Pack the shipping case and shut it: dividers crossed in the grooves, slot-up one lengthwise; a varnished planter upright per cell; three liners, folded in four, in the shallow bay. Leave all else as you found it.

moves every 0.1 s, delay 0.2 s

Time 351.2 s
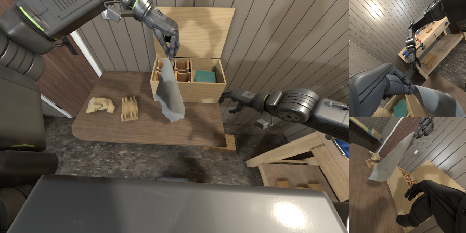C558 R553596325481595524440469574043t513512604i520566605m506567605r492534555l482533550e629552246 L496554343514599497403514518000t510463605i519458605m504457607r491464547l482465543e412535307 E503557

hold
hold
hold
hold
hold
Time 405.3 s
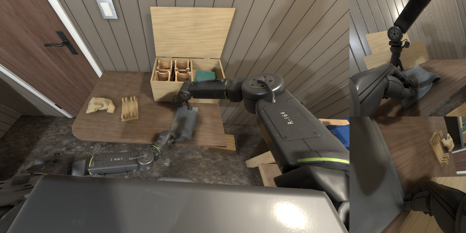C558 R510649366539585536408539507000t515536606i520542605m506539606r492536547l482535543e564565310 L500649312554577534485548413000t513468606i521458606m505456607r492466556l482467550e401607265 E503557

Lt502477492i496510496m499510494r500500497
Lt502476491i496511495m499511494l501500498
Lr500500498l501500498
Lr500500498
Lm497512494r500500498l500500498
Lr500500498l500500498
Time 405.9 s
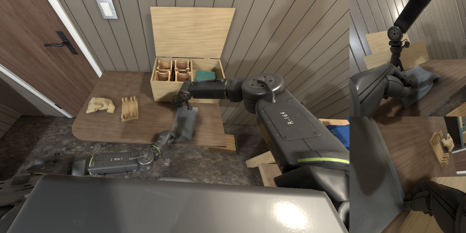C558 R510649366539585536408539507000t515536606i520542605m506539606r492536547l482535543e564565310 L500649312554577534485548414000t513466606i522460605m507456607r492466553l483467548e401607265 E503557

Lr500500498
Lr500500498l500499498
Lr500500498
Lr500499498l500499498
L500499499500501501500
R501498499 Ll500499499
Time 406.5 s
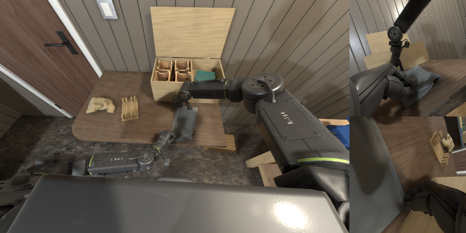C558 R510649366539585536408539507000t515536606i520542605m506539606r492536547l482535543e564565310 L500649312554577534485548413000t511466605i522461605m505456607r492466549l482466544e401607265 E503557

R502497499500501501500 L501498499500502502500r500499499l500499499
R502496498 L501497499500503502500
R503495498 L502496499500505503500
R504494498500500502500 L502495499500506504500r499499499
R505493498500501502500 L503494500500508505500
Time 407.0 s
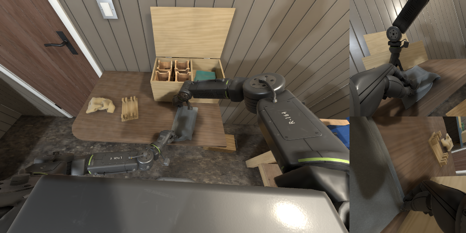C558 R511648366539585535408538508000t515536606i520542605m506539606r492536547l482535543e565564310 L500648312553579531480547414000t511466605i522461605m505456607r492465547l482465543e401605266 E503557

R506493498500501503500 L504492500501509506500
R507492498500501503500 L504491500501511507500
R507490498500501504500 L505490499500512507500
R508489498499501504500 L505489500500513508500
R509488498499502504500 L505488500500514509500
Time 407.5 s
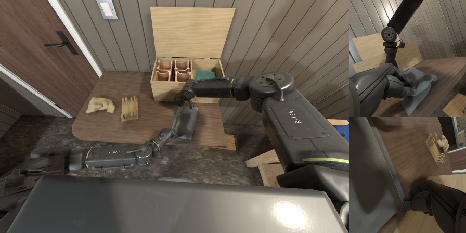C558 R513646366536587535407535509000t515536606i520542605m506539606r492536547l482535543e569562310 L502645312550583525466546418000t511466605i522461605m505456607r491464547l482465543e399601272 E503557

R509487497500502504500 L505488500500515510500
R509487497500502505500 L506488499500516510500
R509487496500501505500 L506487499500516510500
R510487497500501505500 L506487499500516510500
R511487496500501505500e515492496 L507487498501515510500e506471531
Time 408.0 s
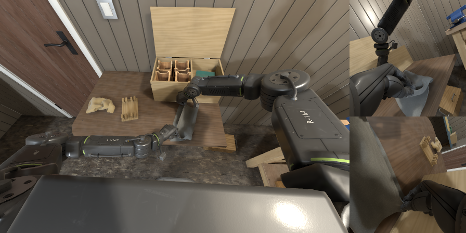C558 R516641365531589534405529511000t515536606i520542605m506539606r492536547l482535543e576560308 L504641312543589515444540428000t511466605i522461605m505456607r491464547l482465543e399593282 E503557

R510486496500502505500 L507487498502515510500e508470531
R510486496499502505500 L507487498504515510500
R509487496499502505500 L507487497505515510500
R508486496500502505500 L507486497505515509500
R508486496500502505500i497488495 L507486496505515509500
